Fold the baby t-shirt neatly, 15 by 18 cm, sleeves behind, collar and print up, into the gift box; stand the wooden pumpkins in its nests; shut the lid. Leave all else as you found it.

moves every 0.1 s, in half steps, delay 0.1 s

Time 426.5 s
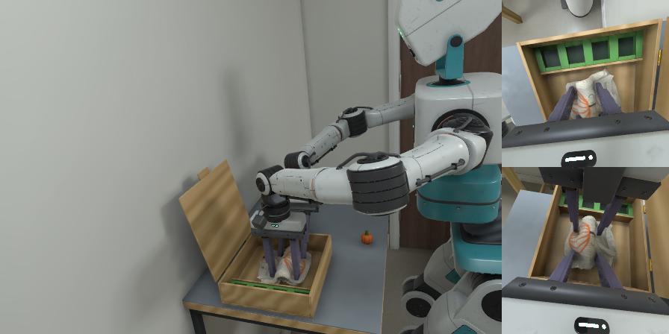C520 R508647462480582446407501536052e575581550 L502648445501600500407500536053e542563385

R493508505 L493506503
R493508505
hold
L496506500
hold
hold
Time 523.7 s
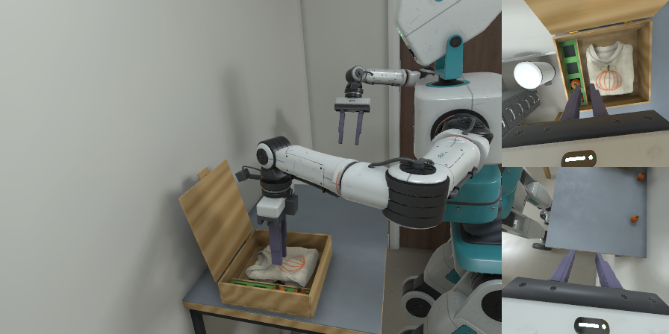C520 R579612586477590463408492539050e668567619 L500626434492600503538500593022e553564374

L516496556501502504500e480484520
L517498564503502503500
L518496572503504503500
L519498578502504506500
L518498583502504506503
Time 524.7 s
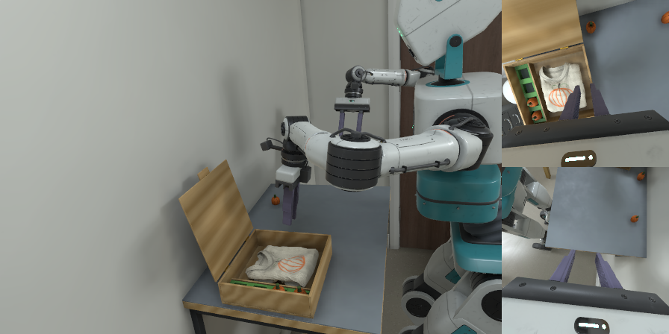C520 R579612586477590464408492539050e668567619 L510624476484598508544500590025e536556395

L511500581503506503500
L508500578501508504500
L505500577502508506500
L501502578504508505500
L498504582504508505500e488492566
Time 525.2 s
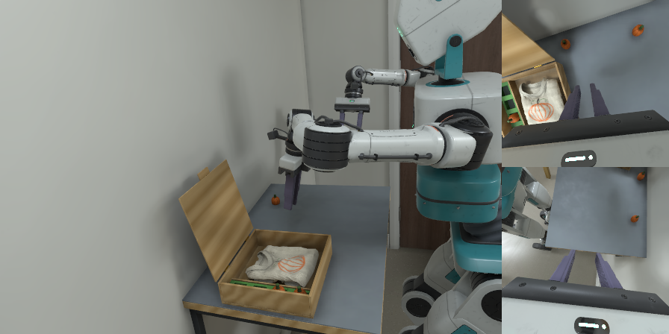C520 R579612586477590464408492539050e668567619 L513624499480597511550501587025e529554415

L497504582504510505500
L495502583504510505500
L492506582504510505500
L489508581504510505500
L488508577503510503500
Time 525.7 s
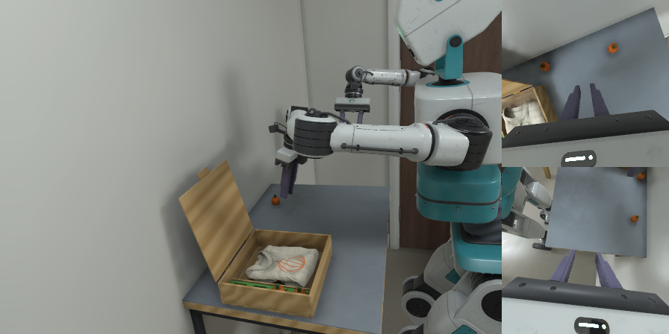C520 R579612586477590464408492539050e668567619 L511626521478596515557501582025e526554435

L489506573503510503500
L489508568503508503500
L487510562503506503500
L487510556503504503500
L488510549503504501500
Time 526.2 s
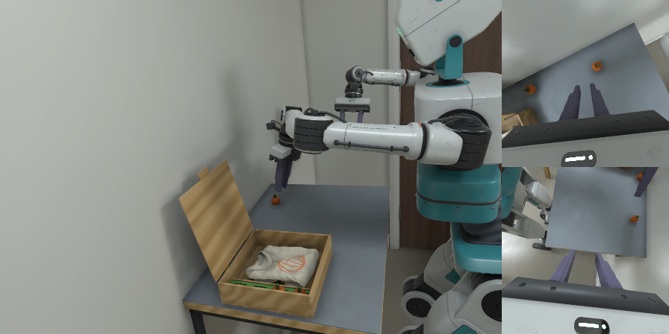C520 R579612586477590464408492539050e668567619 L508628541477595519563500577025e528557452

L490510542
L491512538
L491516533
L490518531501500502500
L490520529
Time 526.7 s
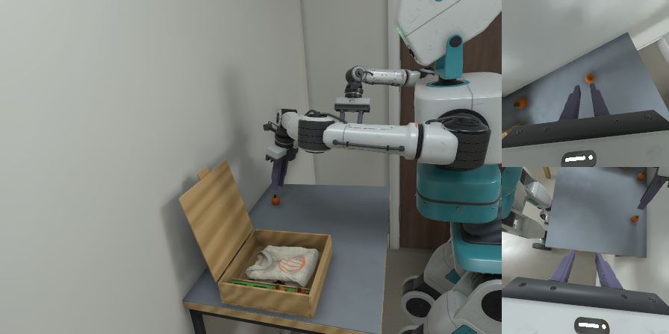C520 R579612586477590464408492539050e668567619 L505632552477595519564500576025e531561463

L491524527
L491524522
L491522516
L495514508
hold
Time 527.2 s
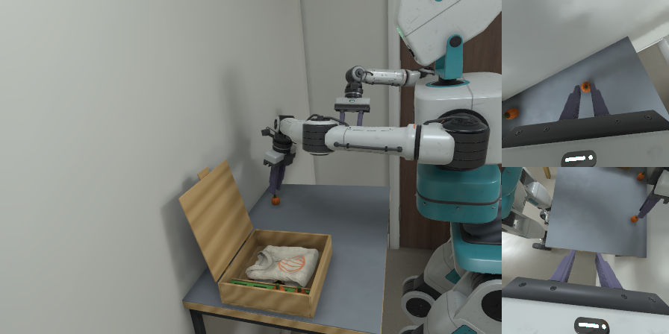C520 R579612586477590463408492539050e668567619 L503638558477595519564500577025e535566471

hold
L498508501
L497518503
L497520503
L497516503500500500497
L499512503
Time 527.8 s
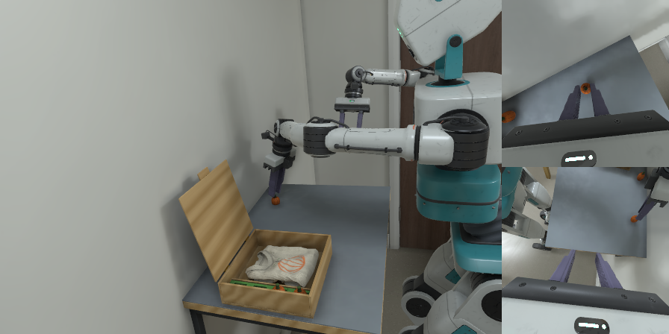C520 R579612586477590463408492539050e668567619 L502641558476595520564500576025e535568472

L499510503
L498508501502500499496
hold
L500502500
hold
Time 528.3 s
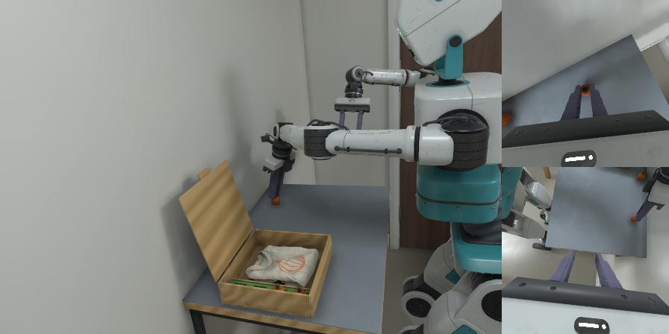C520 R579612586477590463408492539050e668567619 L502644559477595520565499576021e535569473

L500500500500500500496
hold
L500500500500500500495
L500500500
hold
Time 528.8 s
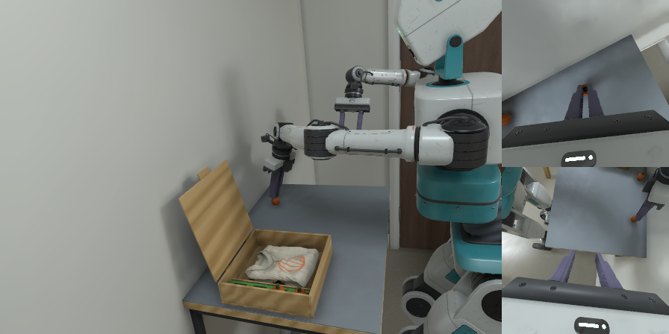C520 R579612586477590463408492539050e668567619 L502644559477595520565499576012e536569473

hold
L500500500500500500497
hold
L500500500500500500497
hold
hold
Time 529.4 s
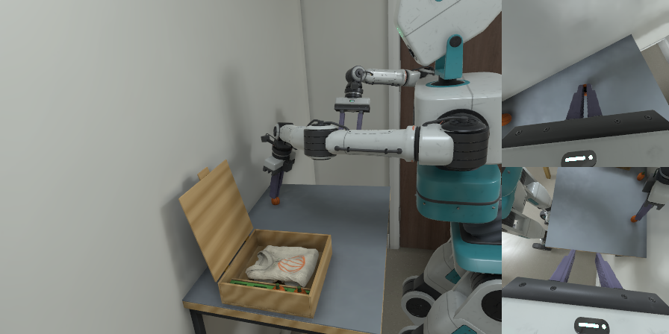C520 R579612586477590463408492539050e668567619 L502644559477595520565499576008e536569473

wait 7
L500496500
L500492500498498501500
L501490497
L501490497
L501488497
L502486499
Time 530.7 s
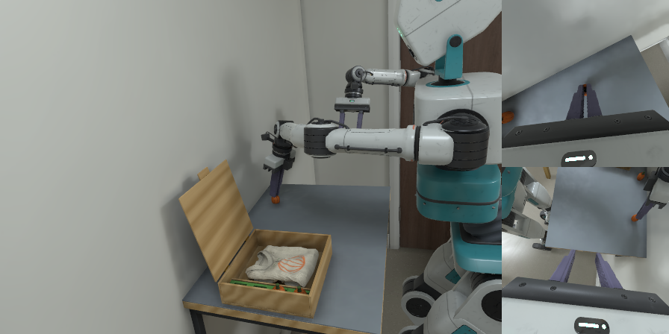C520 R579612586477590463408492539050e668567619 L502642558476595519564500577008e536568473

L502482495
L504480488
L507478478
L510476471
L509476462
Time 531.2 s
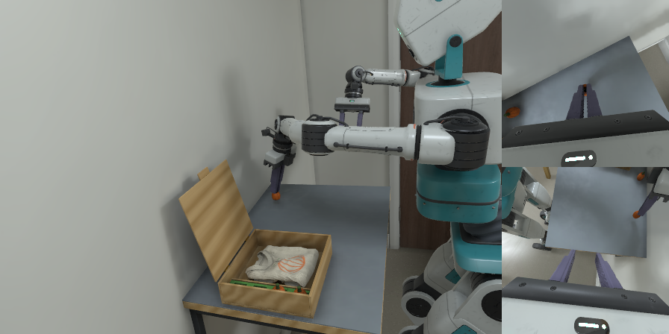C520 R579612586477590463408492539050e668567619 L503637556476595520564500577008e534565469

L509476456500500500500
L510476453
L512478451
L509480450
L509484450e491478452
